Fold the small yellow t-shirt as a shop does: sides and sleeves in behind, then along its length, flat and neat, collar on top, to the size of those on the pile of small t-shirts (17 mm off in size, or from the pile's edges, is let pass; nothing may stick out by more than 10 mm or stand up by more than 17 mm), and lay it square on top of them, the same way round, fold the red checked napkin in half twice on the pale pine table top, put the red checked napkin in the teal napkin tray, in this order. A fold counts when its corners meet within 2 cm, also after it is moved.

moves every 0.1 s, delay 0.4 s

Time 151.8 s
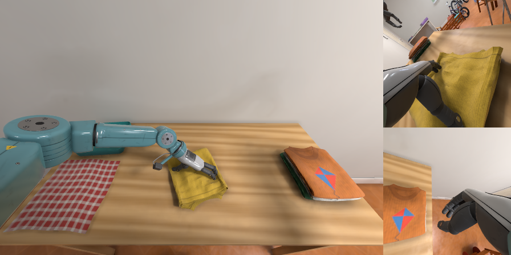C543 R647574309483597481562526574020t515530624i521564625m504564625e636532228 L502630322501600501404501528096t515537605i521370606m504370608e421556302 E500543

L499503497500509501500
hold
Lm501501501
hold
Li500501500
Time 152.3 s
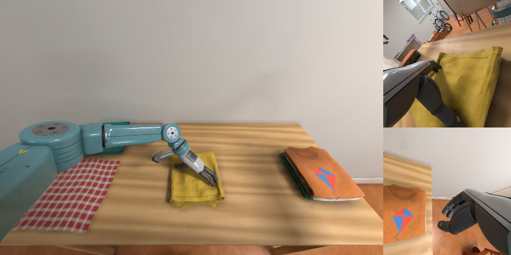C543 R647574309483597481562526574020t515530624i521564625m504564625e636532228 L503630321501600500412501547096t515537605i522370607m504370608e425558302 E500543

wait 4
Li499500501
hold
hold
hold
B498500500
Li500501500 B497500500
B496500500
B495500500
Lt501500500i501500500 B494500500
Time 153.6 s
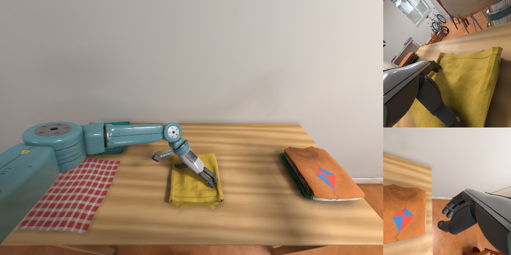C543 R647574309483597481562526574020t515530624i521564625m504564625e636532228 L502630320501600500413501549096t515537605i521370607m504369608e425559302 E500543

B494500500
Lt502500500m501501501 B493500500
L500503499500501501500 B492500500
B491500500
B491500500
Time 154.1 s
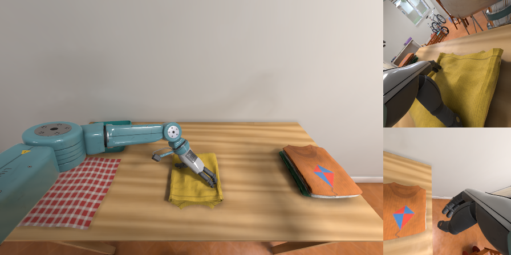C543 R647574309483597481562526574020t515530624i521564625m504564625e636532229 L502630321501600500413501550096t514537605i521370607m504370608e425559302 E500543

B491500500
Lt502500500 B490500501
B489500501
B489500500
B490500500
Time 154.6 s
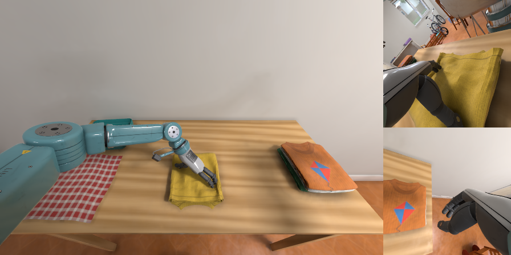C543 R647574309483597481562526574020t515530624i521564625m504564625e636532228 L503630321501600500413501550096t514537605i521370607m504370608e425559302 E500543

B490500500
B490500500
B490500500
Lm500502501 B490500500
B490500500
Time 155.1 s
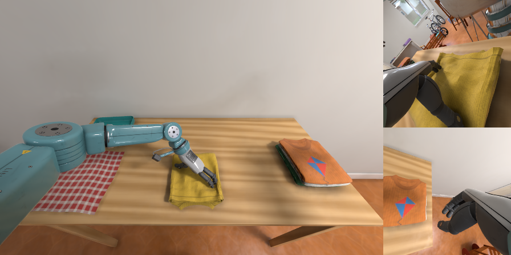C543 R647574309483597481562526574020t515530624i521564625m504564625e636532228 L503630321501600500413501550096t515537605i521370607m504370608e425559302 E500543

Lt500499500 B491500500
B491500500
B492500500
Lt501500500i501499501m501500502 B493500500
B494500500
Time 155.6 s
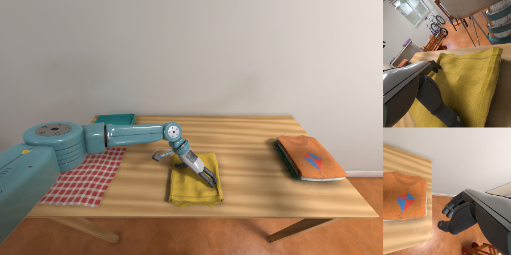C543 R647574309483597481562526574020t515530624i521564625m504564625e636532229 L503630321501600500413501550096t515537605i521370607m504370608e425559302 E500543

B494500501
Li500501500 B495500501
B496500500
hold
Lm502502501 B499500500
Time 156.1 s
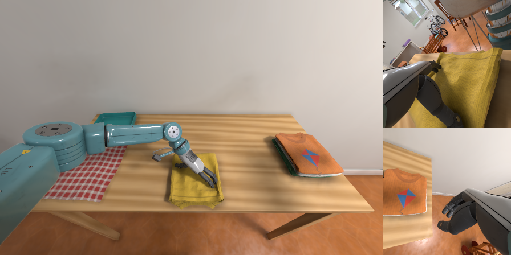C543 R647574309483597481562526574020t515530624i521564625m504564625e636532228 L503630321501600500413501550096t515537605i521369608m504369609e425559302 E500543

Lm502502500
B499500500
B497500500
Lt502500500 B496500500
B494500500
Li500501500 B493500500
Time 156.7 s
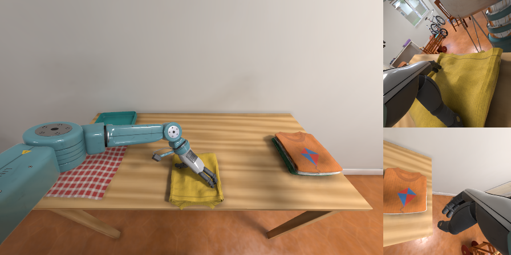C543 R647574309483597481562526574020t515530624i521564625m504564625e636532228 L503630321501600500413501550096t515537605i521370607m504370608e425559302 E500543

Lt501500500 B492500500
B491500500
B490500500
B490500500
B490500500
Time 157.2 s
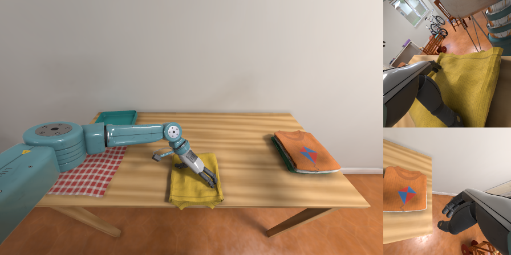C543 R647574309483597481562526574020t515530624i521564625m504564625e636532228 L503630321501600500413501550096t516537605i521370607m504370608e425559302 E500543

Lm501501501 B491500500
Lt500500501 B491500500
Lt500499500 B492500500
Lt500499500 B493500501
Li501500500 B495500501
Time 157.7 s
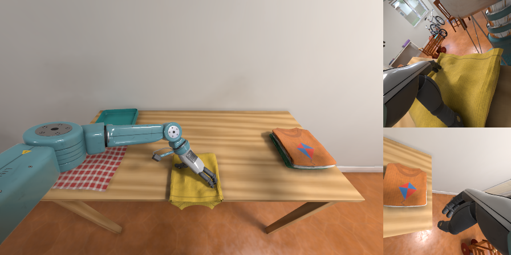C543 R647574309483597481562526574020t515530624i521564625m504564625e636532228 L503630321501600500413501550096t516537605i521371607m504370608e425559302 E500543

Lm501500502 B496500500
Lt501500500
hold
Lm500501501
hold
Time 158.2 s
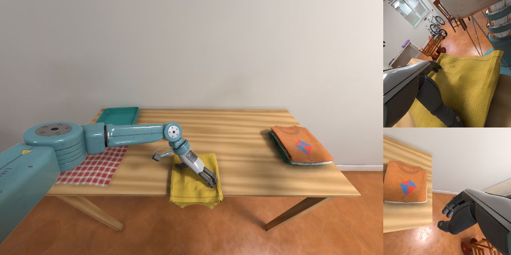C543 R647574309483597481562526574020t515530624i521564625m504564625e636532228 L503630321501600500413501550096t514537605i521370607m504370608e425559302 E500543

Lt501500500i499500501
hold
Lm500501500
hold
hold
L500495500500500500500t501500500
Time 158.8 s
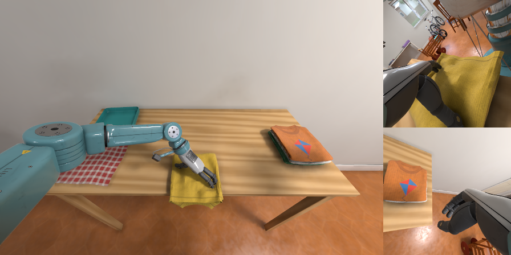C543 R647574309483597481562526574020t515530624i521564625m504564625e636532228 L503630321501600500414501550096t515537605i521370607m504369608e425559302 E500543

L500490500i500500499
L500488500
L500488500t500500501
L499484500t500499501m500499500
L499481499
L499479498
L499481497e495486501
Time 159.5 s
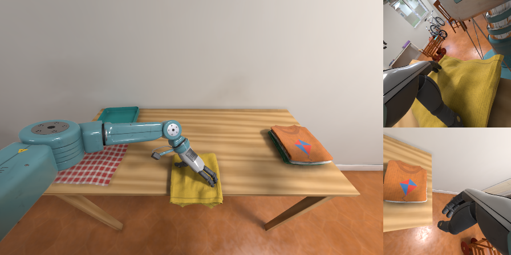C543 R647574309483597481562526574020t515530624i521564625m504564625e636532228 L503626320501600500414501550096t515537605i521370607m504370609e424556302 E500543

L499488499
L500496499
hold
L500500500
hold
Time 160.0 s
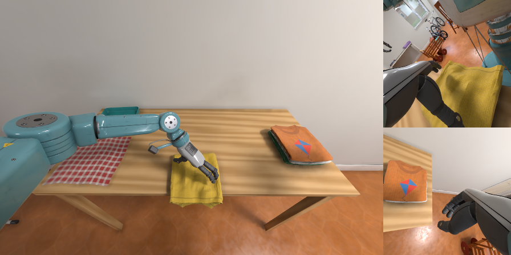C543 R647574309483597481562526574020t515530624i521564625m504564625e636532228 L502617320501600500414501550096t515536606i521370606m504369608e422551303 E500543

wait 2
Lt500499501i500501502m500501500
Lt500495506i500506507m500504503
Lt502489511i500514513m500511509
Lt499481514i500520514m500514512
Lt499481512i500519511m500516512
Lt499486507m500513508
Lm500510505
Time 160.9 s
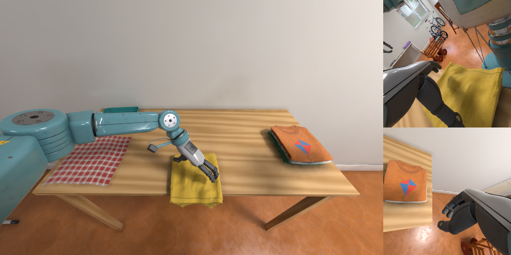C543 R647574310483597481562526574020t515530624i521564625m504564625e636532228 L502617320501600500414501550096t515534609i521373611m504372610e422551303 E500543

hold
Lm500503501
R492504502502498501500t500494500i500506500m500506500 L497499499499496500500
R476510505506495503500t500488500i500512500m500512500 L493496497497489499500
R464515506508493505500t500483500i500516500m500516500 L489494495496484498500
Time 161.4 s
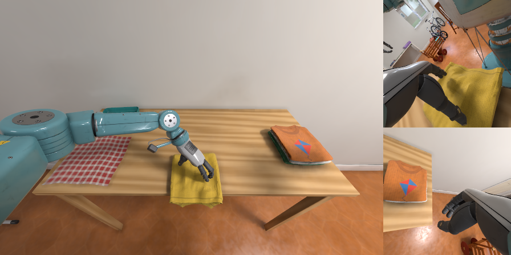C543 R647574310483597481562526574020t515530624i521564625m504564625e636532228 L502617320501600500414501550096t515513623i521393624m504392625e422551303 E500543

R460517506509492506500t500482500i500518500m500517500 L487493494495483498500
R460518506509492506500t500482500i500518500m500518500 L488493495495483499500
R461517507509493506500t500482500i500518500m500518500 L489493495495483499500
R461517507509493506500t500482499i500517499m500518500 L488493495495483499500e478489491
R461517507509492506500t500485499i500513499m500514500 L487494495495482498500e479487491
